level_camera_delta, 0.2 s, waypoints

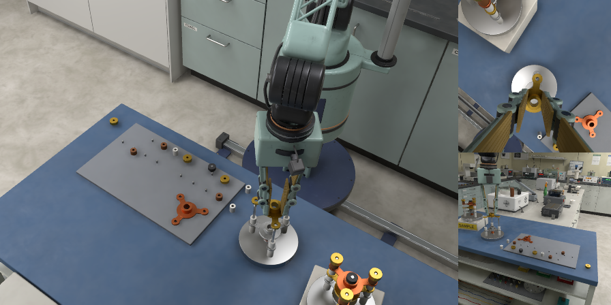R 138 910 709, -1 100 0, -100 -1 -3, 27. Base. Camera 1939, 3 73 69, 100 -4 0

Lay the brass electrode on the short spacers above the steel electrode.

R500510500500501500473 B500500500
